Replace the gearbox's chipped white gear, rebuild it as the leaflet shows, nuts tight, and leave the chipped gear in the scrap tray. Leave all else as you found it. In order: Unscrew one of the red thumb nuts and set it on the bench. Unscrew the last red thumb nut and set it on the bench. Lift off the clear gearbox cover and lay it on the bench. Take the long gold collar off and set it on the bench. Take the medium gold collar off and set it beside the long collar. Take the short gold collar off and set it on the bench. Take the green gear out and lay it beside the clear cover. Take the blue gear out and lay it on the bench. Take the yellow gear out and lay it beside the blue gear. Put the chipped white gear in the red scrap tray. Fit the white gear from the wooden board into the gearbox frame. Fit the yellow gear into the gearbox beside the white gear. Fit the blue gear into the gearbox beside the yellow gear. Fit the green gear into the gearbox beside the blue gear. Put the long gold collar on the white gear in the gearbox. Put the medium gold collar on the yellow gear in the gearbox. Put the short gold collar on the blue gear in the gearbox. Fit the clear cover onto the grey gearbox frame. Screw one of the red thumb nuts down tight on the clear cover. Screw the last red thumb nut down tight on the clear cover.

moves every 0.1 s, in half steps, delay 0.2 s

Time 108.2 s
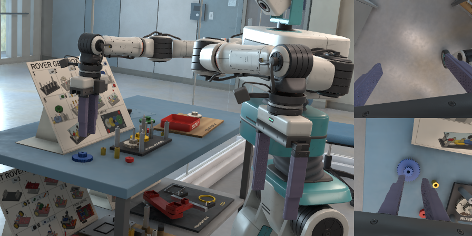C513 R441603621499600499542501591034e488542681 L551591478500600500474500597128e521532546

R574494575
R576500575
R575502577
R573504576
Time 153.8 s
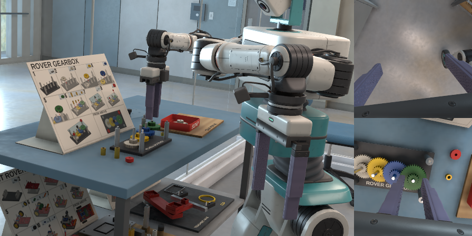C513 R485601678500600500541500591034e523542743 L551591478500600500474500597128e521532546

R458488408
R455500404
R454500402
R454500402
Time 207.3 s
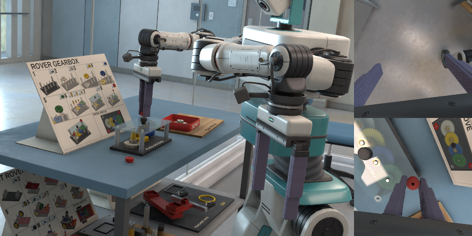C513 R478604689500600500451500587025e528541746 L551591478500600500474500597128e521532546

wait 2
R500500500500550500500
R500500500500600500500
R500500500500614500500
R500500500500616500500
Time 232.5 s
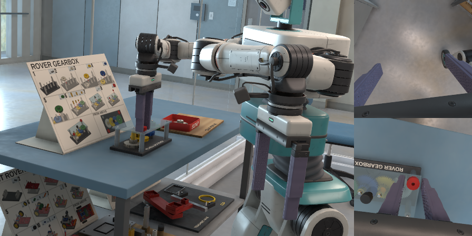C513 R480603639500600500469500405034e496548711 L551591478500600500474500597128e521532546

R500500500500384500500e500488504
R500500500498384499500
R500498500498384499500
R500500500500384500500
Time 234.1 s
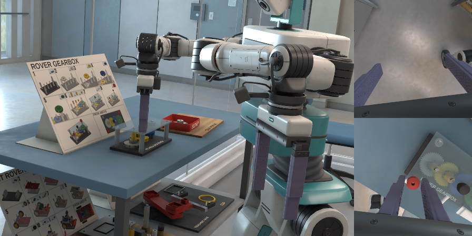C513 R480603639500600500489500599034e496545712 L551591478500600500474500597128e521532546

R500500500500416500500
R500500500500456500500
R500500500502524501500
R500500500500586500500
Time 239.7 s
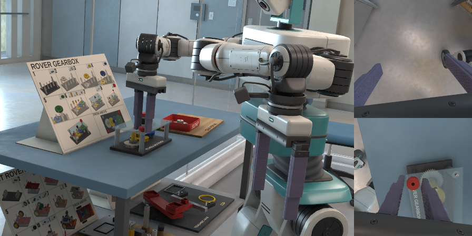C513 R480604639500600500421500562035e496545712 L551591478500600500474500597128e521532546

hold
hold
hold
R500500500500550500500
R500500500500600500500e501498503
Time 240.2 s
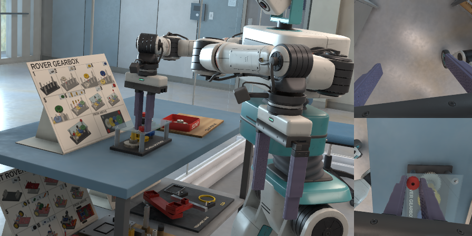C513 R480603639500600500415500552025e496545712 L551591478500600500474500597128e521532546

R500500500500614500500
R500500500500616500500
R500500500500616500500
R500500500500616500500
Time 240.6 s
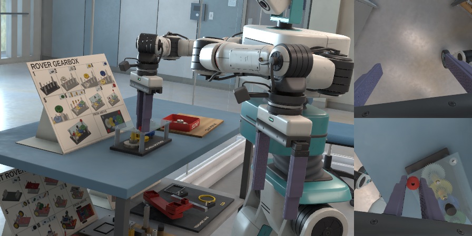C513 R480604639500600500458500591025e496545712 L551591478500600500474500597128e521532546

R500500500500616500500e500496504
R500500500500618500500
R500500500500618500500
R500500500500616500500
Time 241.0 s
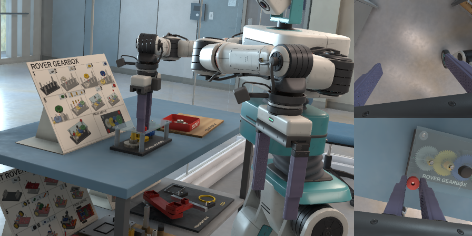C513 R480604639500600500545500590025e496545712 L551591478500600500474500597128e521532546

R500500500500616500500
R500500500500616500500
R500500500500616500500
R500500500500616500500
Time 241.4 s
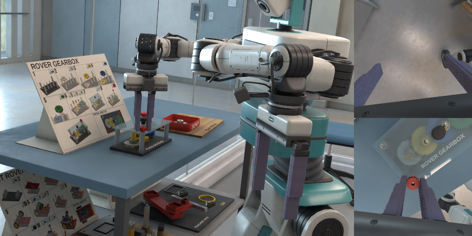C513 R480604639500600500598500521025e496546712 L551591478500600500474500597128e521533546

R500500500500616500500
R500500500500616500500
R500500500500616500500
R500500500500618500500e501496503
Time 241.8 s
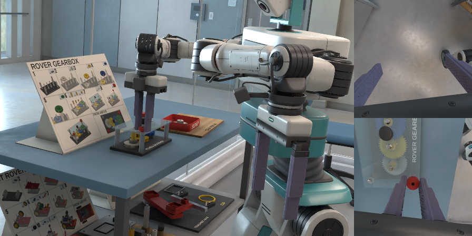C513 R480604639500600500578500437025e496547712 L551591478500600500474500597128e521533546

R500500500500618500500
R500500500500616500500
R500500500500616500500
R500500500500616500500
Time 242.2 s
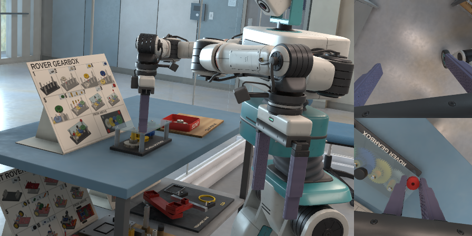C513 R480604639500600500500500400025e496547712 L551591478500600500474500597128e521532546

R500500500500616500500
R500500500500612500510
R500500500500584500500
R500500500500544500500
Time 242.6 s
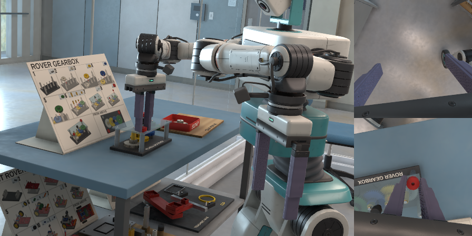C513 R480604639500600500422500437025e496548712 L551591478500600500474500597128e521532546

R500500500500478500500
R500500500500418500500
R500500500500392500500
R500500500500388500500e500492500
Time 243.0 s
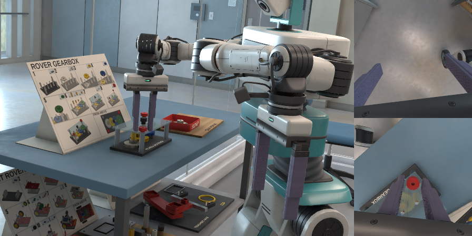C513 R480604639500600500407500463035e496549711 L551591478500600500474500597128e521532546

R500500500500386500500
R500500500500386500500
R500502500500388500500
R500500500500388500500
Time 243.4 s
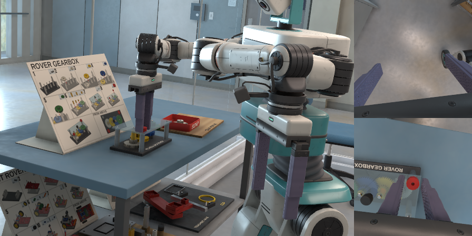C513 R480604639500600500466500406035e496548711 L551591478500600500474500597128e521532546

R500500500500386500500
R500500500500386500500
R500500500500388500500
R500500500500388500500e500490504
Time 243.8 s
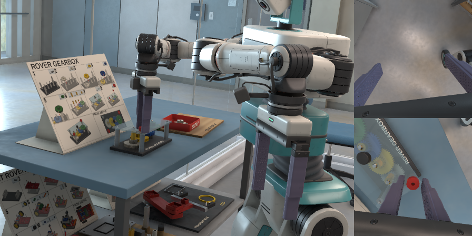C513 R480604639500600500550500413035e496547711 L551591478500600500474500597128e521532546

R500500500500388500500
R500498500500388500500
R500498500500386500500
R500500500500386500500
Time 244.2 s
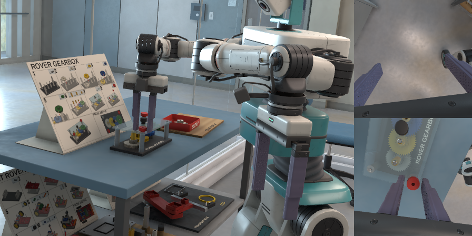C513 R480604639500600500598500482035e496546712 L551591478500600500474500597128e521532546

R500500500500388500500
R500500500500388500500
R500500500500388500500
R500500500500388500500
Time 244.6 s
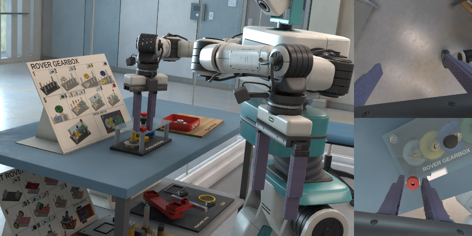C513 R480604639500600500578500563035e496546712 L551591478500600500474500597128e521532546

R500500500500386500500
R500500500500386500500e499494497
R500500500500388500500
R500500500502394501465
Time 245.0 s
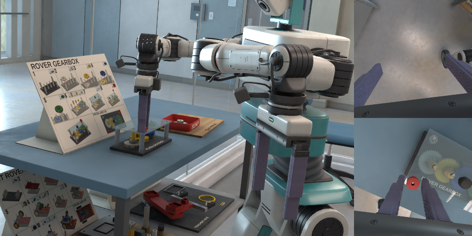C513 R480604639500600499502501600035e496546712 L551591478500600500474500597128e521532546

R500502500502418501500
R500500500500454500500
R500500500500520500500
R500500500500580500500
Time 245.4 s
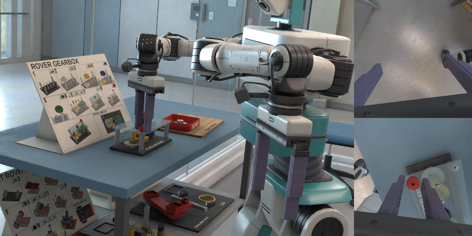C513 R480604639500600500432500574035e496545712 L551591478500600500474500597128e521532546

R500500500500604500500e500498500
R500500500500608500500
R500500500500608500500
R500500500500608500500
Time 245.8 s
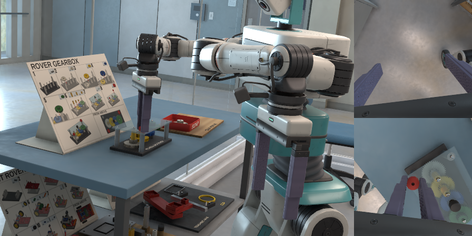C513 R480604639500600500470500595023e496545712 L551591478500600500474500597128e521532546

R500500500498606499500
R500500500498606499500e500498500
R500500500498608499500
R500500500498608499500
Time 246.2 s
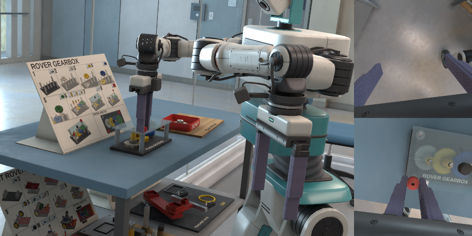C513 R480604639500600500549500587023e496546712 L551591478500600500474500597128e521532546

R500500500500608500500
R500500500500608500500
R500500500500608500500
R500500500500608500500
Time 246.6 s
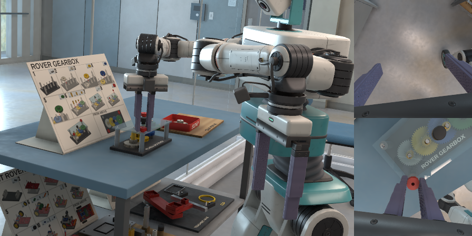C513 R480604639500600500597500523023e496546712 L551591478500600500474500597128e521532546

R500500500500608500500e501498503
R500500500500608500500
R500500500500608500500
R500500500499608502500
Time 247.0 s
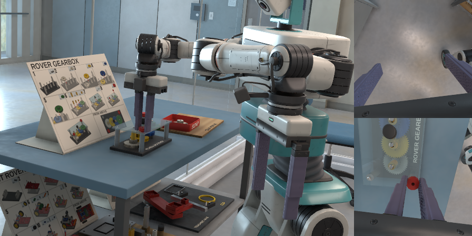C513 R480604639500600500583500444023e496547711 L551591478500600500474500597128e521532546

R500500500499608502500
R500500500500606500500
R500500500500600500500
R500500500500592500500e501500503
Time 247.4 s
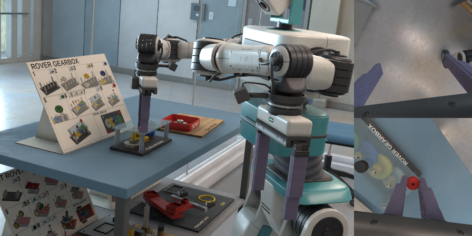C513 R480604639500600500514500401023e496547711 L551591478500600500474500597128e521532546

R500500500500578500500
R500500500500562500500
R500500500500536500500
R500500500500514500500
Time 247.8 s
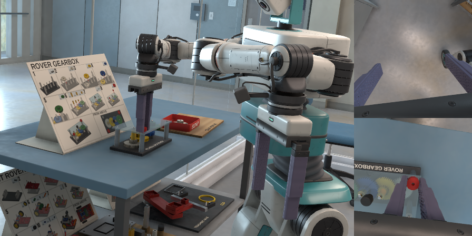C513 R480604639500600500450500414023e496548711 L551591478500600500474500597128e521532546

hold
hold
R500500500500504500511
hold
hold
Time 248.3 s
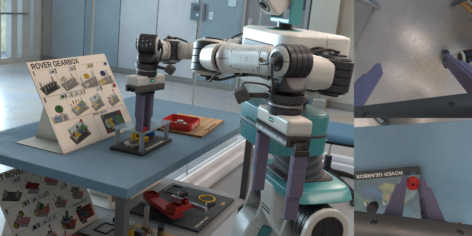C513 R480604639500600500438500422023e496548711 L551591478500600500474500597128e521532546

hold
hold
hold
hold
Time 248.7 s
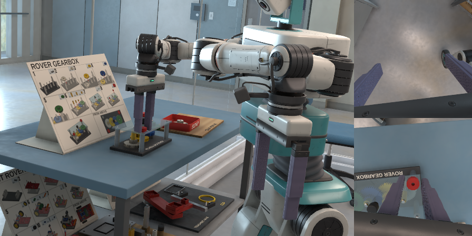C513 R480604639500600500437500422034e496548711 L551591478500600500474500597128e521532546

hold
R500476500
R502450501500496500500
R513426505500472500500e497450505
R526416511500444500500e502434513
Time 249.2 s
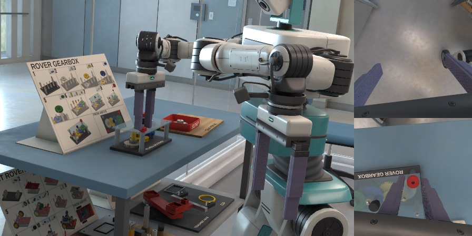C513 R480600639500600500437500422034e496547711 L551591478500600500474500597128e521532546

R538428518500416500500e512438520 Le499494502
R548448520500396500500e514456521
R549458523501394498500e517466524
R544460520501402498500e515468519
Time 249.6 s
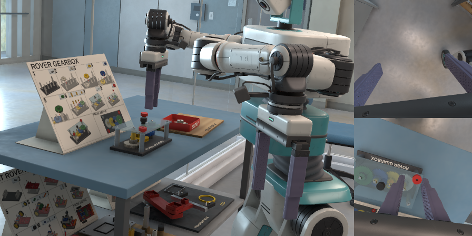C513 R487584642499600500482499402034e497535714 L551591478500600500474500597128e521532546

R535472516501426498500
R522482509501452498500
R509492505500478500500
R502498501500494500500
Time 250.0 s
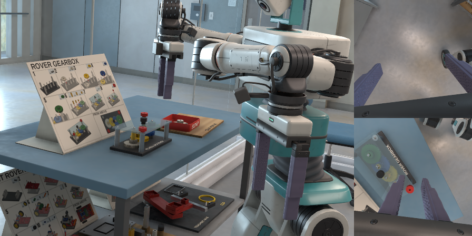C513 R495577646500600500545500411034e500529718 L551591478500600500474500597128e521532546

hold
hold
hold
hold
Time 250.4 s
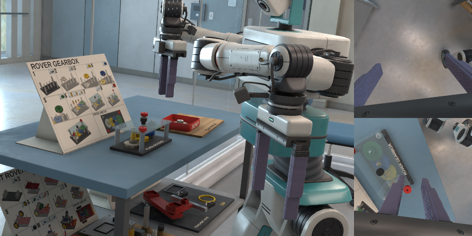C513 R496576646500600500551500414034e500529718 L551591478500600500474500597128e521532546

hold
hold
hold
hold
